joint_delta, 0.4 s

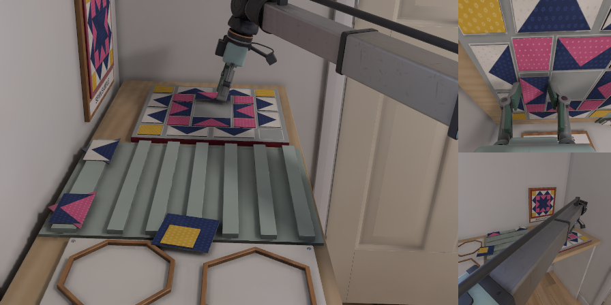R joints 20 92 252 252 13 -86 -61, 1000 -283 36, 19 18 -97, -65 76 1, 50. Torso joints 546. Base. Camera 141 730 510, 57 -70 -44, -76 -65 4

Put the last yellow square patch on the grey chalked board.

R499500499499499497495515 B500500500
